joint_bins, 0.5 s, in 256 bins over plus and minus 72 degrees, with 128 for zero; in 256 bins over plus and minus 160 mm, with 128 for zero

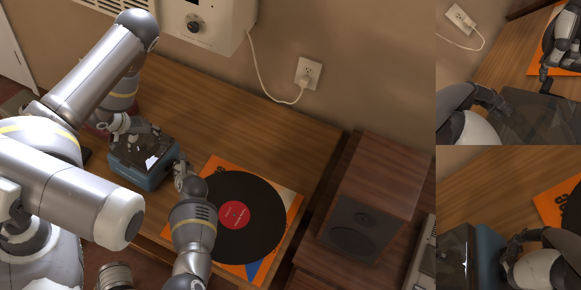R joints 57 -16 -88 56 -111 35 -105, 393 361 93, -62 67 -42, 75 33 -58, 0, tips 27 65 79, 24 93 101, 4 34 53, -8 31 49, -18 31 46. L joints -60 145 -33 124 -42 -64 -172, 342 440 121, 1 0 -100, -99 -17 -1, 69, tips 12 2 105, 20 -78 105, 5 -79 104, -8 -35 51, -18 -34 46. Torso joints 241. Camera 290 -383 1277, 18 54 -82, 96 -29 2

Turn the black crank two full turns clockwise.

133 136 130 142 126 132 135 0 128 128 128 129 128 129 128 128 128 128 128 128 128 128 128 134 115 126 136 121 120 128 215 128 129 128 128 127 128 128 127 128 128 129 130 128 128 129 128
